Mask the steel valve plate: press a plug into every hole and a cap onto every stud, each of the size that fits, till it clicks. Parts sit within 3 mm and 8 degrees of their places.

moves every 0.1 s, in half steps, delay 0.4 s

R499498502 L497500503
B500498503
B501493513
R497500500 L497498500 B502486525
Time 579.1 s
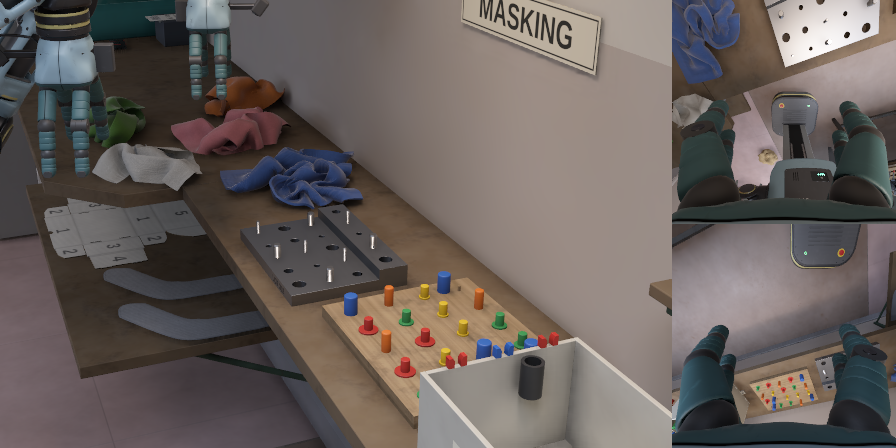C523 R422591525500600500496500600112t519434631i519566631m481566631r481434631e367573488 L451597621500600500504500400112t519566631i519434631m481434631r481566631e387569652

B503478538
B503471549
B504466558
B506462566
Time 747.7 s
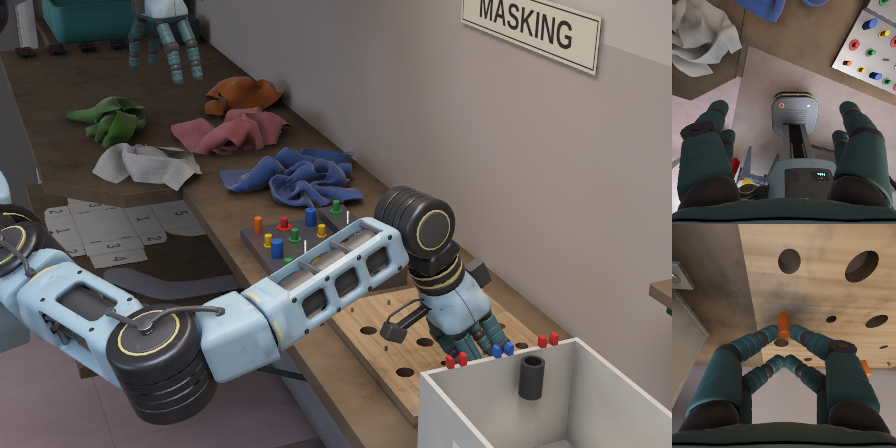C523 R542651503539590520455500589005t519490630i519511631m481505628r481495628e456625458 L429597640500600500567500425112t519566631i519434631m481434631r481566631e360569624

R495470503
R486452519500498500500t500511495i500480490m500489494r500511494
R472442547500492500500t500506498i500488495m500496498r500504498
R457448577500488500500t500504499i500490496m500498499r500502499
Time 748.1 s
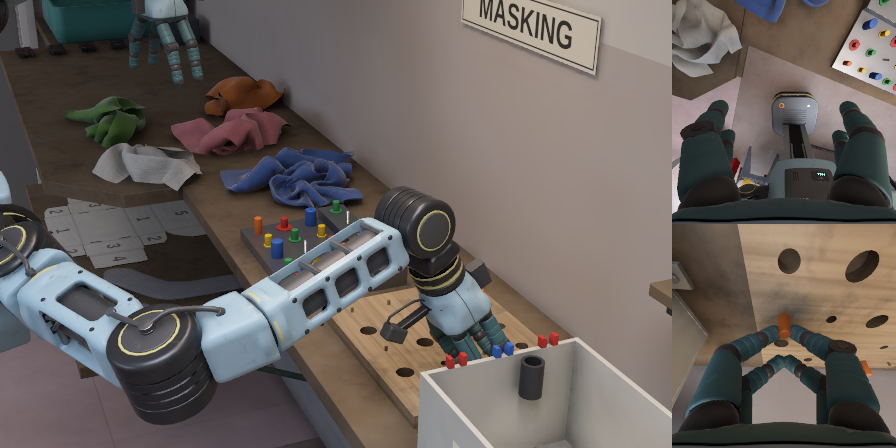C523 R542651503539590520455500589005t519490630i519511631m481505628r481495628e456625458 L430597640500600500567500425112t519566631i519434631m481434631r481566631e360569624

R446464599500484500500
R438480611500482500500t500506498m500497499r500503499
R435492618500482500500t500508497i500488495m500495498r500505498
R433498620500482500500t500509497i500486494m500493497r500507497
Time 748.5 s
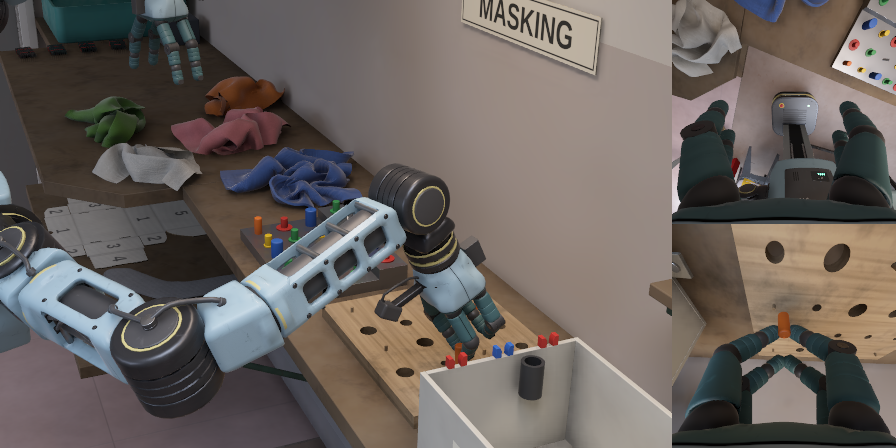C523 R539644508539590521453500588006t519489630i519511631m481506628r481494628e457623459 L430597640500600500567500425112t519566631i519434631m481434631r481566631e360569624

R432498621502480501500t500510496i500485493m500492496r500508496
R432500621502480501500i500484493m500492496r500508496
R432498621502480501500m500491496r500509496e525472538
R432500618502480501500i500485493m500492497r500508497e527466545
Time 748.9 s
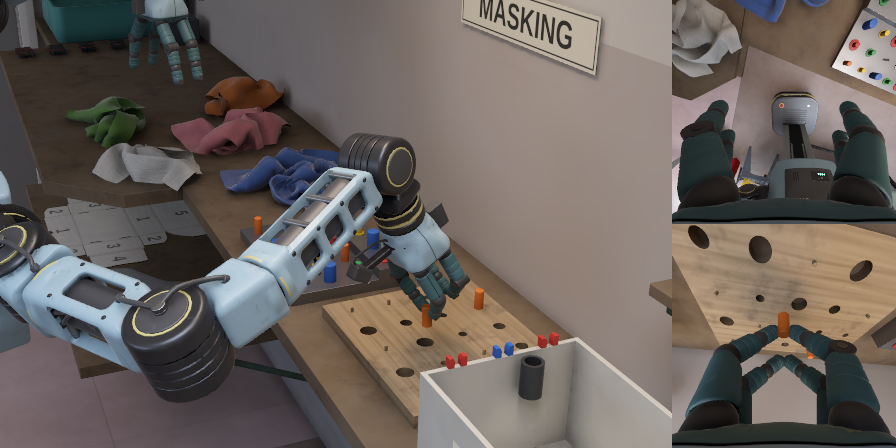C523 R528641528537590524444501583006t519489631i519511631m481506628r481494628e460620463 L430597640500600500567500425112t519566631i519434631m481434631r481566631e360569624

R432498618502480501500t500508497m500493497r500507497
R432498618502480501500i500486494m500494497r500506497
R433498620500480500500i500487494
R432500621500480500500t500507497i500488495m500495498r500505498
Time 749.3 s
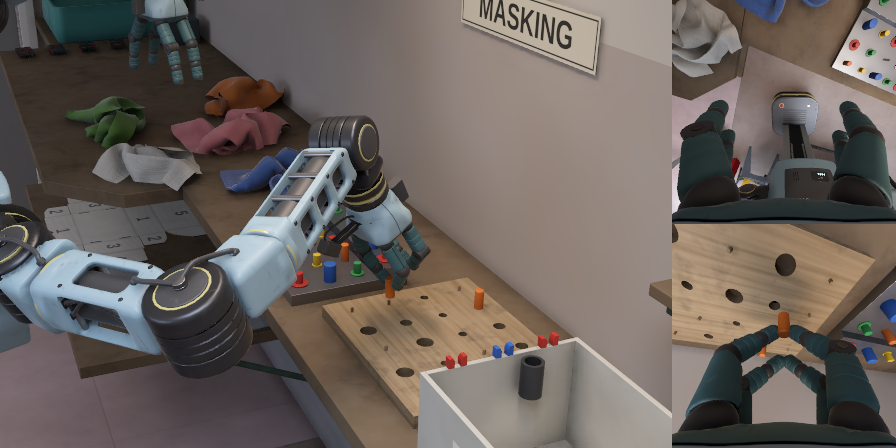C523 R519641546534590527437501577006t519489631i519511631m481506628r481494628e463617467 L430597640500600500567500425112t519566631i519434631m481434631r481566631e360569624

R432500621500480500500m500496498r500504498
R432500621503482500500e521464582
R433500620503482500500
R434502615503482500500
